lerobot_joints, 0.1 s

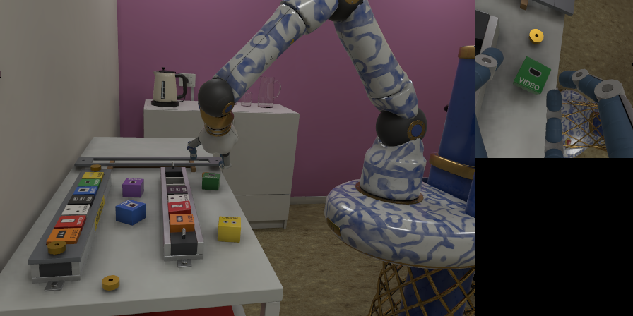R joints 0 32 2 105 133 -70 48, 461 -159 950, -22 -69 -69, -95 31 -1, 48, tips 0 -66 147, 13 8 147, -13 8 147. Torso joints 510. Base. Camera 679 726 1214, -28 -92 -28, -96 27 6
{"j1.pos": -0.4, "j2.pos": 31.9, "j3.pos": 1.6, "j4.pos": 105.1, "j5.pos": 132.8, "j6.pos": -70.1, "j7.pos": 47.6, "grip.pos": 34, "thumb_x.pos": 0.0, "thumb_y.pos": -65.9, "thumb_z.pos": 147.1, "index_x.pos": 12.9, "index_y.pos": 7.6, "index_z.pos": 146.9, "middle_x.pos": -13.2, "middle_y.pos": 7.9, "middle_z.pos": 147.0, "t1.pos": 509.8, "forward.pos": 0.0, "left.pos": 0.0, "turn_left.pos": 0.0}

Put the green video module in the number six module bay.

{"j1.pos": 0.8, "j2.pos": 32.9, "j3.pos": 0.6, "j4.pos": 107.2, "j5.pos": 132.1, "j6.pos": -67.4, "j7.pos": 49.5, "grip.pos": 34, "thumb_x.pos": 0.0, "thumb_y.pos": -66.5, "thumb_z.pos": 147.1, "index_x.pos": 13.4, "index_y.pos": 7.9, "index_z.pos": 146.9, "middle_x.pos": -13.3, "middle_y.pos": 7.7, "middle_z.pos": 146.2, "t1.pos": 509.8, "forward.pos": 0.0, "left.pos": 0.0, "turn_left.pos": 0.0}
